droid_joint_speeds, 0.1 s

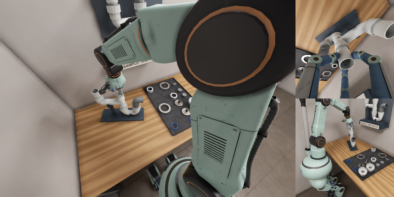R joints -18 8 102 -10 46 20, 480 132 282, 27 1 -96, 96 5 27, 33, tips 0 -22 145, 22 14 145, -22 13 146. Torso joints 246. Base. Camera 42 174 708, 56 -30 -78, -47 -88 0

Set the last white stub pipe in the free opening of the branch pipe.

[0.01, 0.06, 0.06, -0.01, -0.13, 0.02, 0.87, 0.000, 0.000, 0.000, 0.000, 0.000, 0.000, 0.000, 0.000, 0.000, 0.000, 0.000, 0.000, 0.00]
